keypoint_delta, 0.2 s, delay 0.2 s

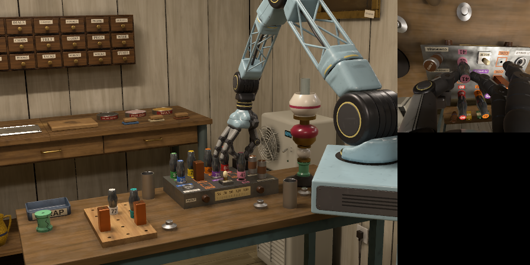R 154 503 1922, -7 100 -3, -93 -7 -36, 19, tips 0 -20 174, 30 95 176, 0 22 177, -30 95 176. Base. Camera 669, -1 21 98, 100 3 0

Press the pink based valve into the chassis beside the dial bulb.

R500509500486499495514502506t500539477i500501499m500442459r500500500
